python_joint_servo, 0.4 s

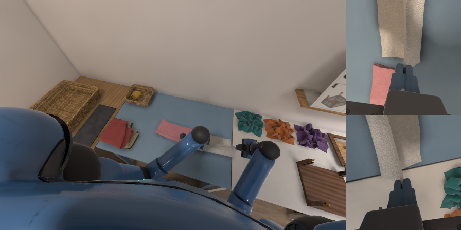R joints 18 -7 126 12 -101 -109, 432 -284 909, 35 10 -93, 93 6 36, 2. L joints -44 5 115 -7 -103 -53, 408 -62 917, 29 -12 -95, -95 6 -30, 3. Torso joints 696. Base. Camera 98 19 1610, 54 15 -83, 27 -96 0
right.servo_j([0.318, -0.122, 2.200, 0.208, -1.761, -1.896])
right.gripper.move(0.002)
left.servo_j([-0.764, 0.091, 2.003, -0.119, -1.791, -0.934])
left.gripper.move(0.003)
torso.move(0.696)
base.move(0.000, 0.000, 0.000)

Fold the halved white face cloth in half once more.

right.servo_j([0.366, -0.202, 2.267, 0.236, -1.720, -1.941])
right.gripper.move(0.000)
left.servo_j([-0.834, 0.021, 2.055, -0.166, -1.744, -0.885])
left.gripper.move(0.005)
